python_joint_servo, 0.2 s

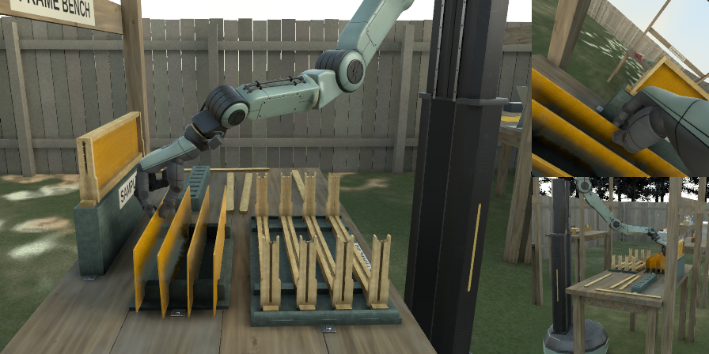R joints -22 36 50 -31 -53 49, 790 203 124, 11 -3 -99, 96 -26 11, 0, tips 20 47 148, 31 64 150, 9 64 150, -14 50 69. Torso joints 805. Base. Camera 851 1151 440, -29 -92 -26, -95 30 0
arm.servo_j([-0.377, 0.622, 0.869, -0.542, -0.917, 0.849])
arm.gripper.move(0.000)
arm.move_thumb(0.020, 0.047, 0.148)
arm.move_index(0.031, 0.064, 0.150)
arm.move_middle(0.009, 0.064, 0.150)
arm.move_ring(-0.014, 0.050, 0.069)
torso.move(0.805)
base.move(0.000, 0.000, 0.000)

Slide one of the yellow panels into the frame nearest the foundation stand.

arm.servo_j([-0.379, 0.599, 1.019, -0.500, -1.029, 0.774])
arm.move_thumb(0.022, 0.060, 0.143)
arm.move_index(0.030, 0.059, 0.147)
arm.move_middle(0.008, 0.058, 0.146)
arm.move_ring(-0.014, 0.050, 0.068)
